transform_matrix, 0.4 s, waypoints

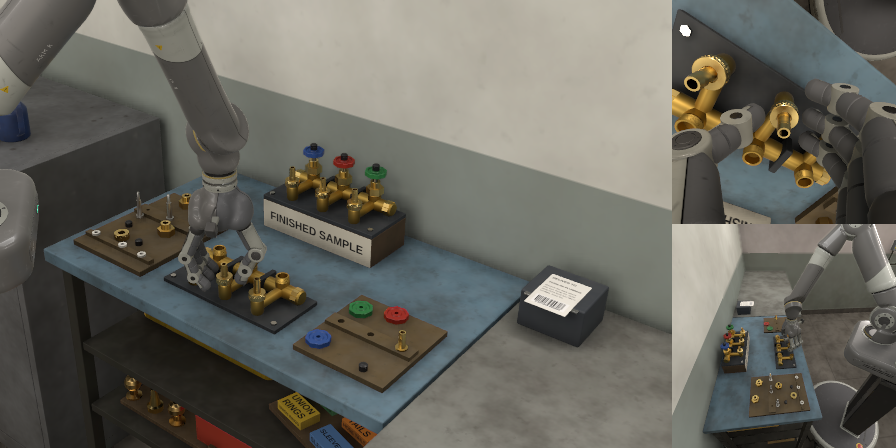R 470 103 64, 0 0 -100, -94 35 0, 37, tips 0 -31 176, 30 29 178, 0 29 178, -30 29 178. Base. Camera 324 -1283 917, 22 85 -48, 97 -24 2
matrix: -0.350 -0.937 0.002 0.470 -0.937 0.350 -0.004 0.103 0.003 -0.003 -1.000 0.064; gripper: 0.037; thumb: 0.000 -0.031 0.176; index: 0.030 0.029 0.178; middle: 0.000 0.029 0.178; ring: -0.030 0.029 0.178
base: 0.000 0.000 0.000

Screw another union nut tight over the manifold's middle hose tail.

matrix: -0.096 -0.995 0.003 0.470 -0.995 0.096 -0.003 0.103 0.003 -0.003 -1.000 0.060; gripper: 0.038; thumb: 0.000 -0.032 0.176; index: 0.030 0.028 0.178
